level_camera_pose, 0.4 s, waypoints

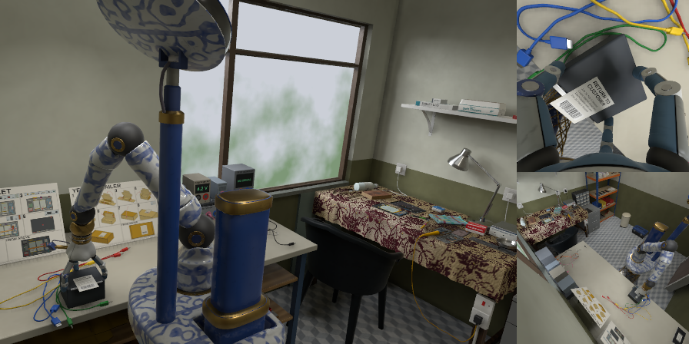R -545 737 1174, -11 99 12, 35 -7 93, 117, tips 0 -67 148, 47 30 150, -58 48 146. Base. Camera 818, 2 26 97, 100 -9 0
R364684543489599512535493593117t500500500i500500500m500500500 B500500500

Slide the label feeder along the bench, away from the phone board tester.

R364683544489599512535493593102t500539498i459474488m552458494
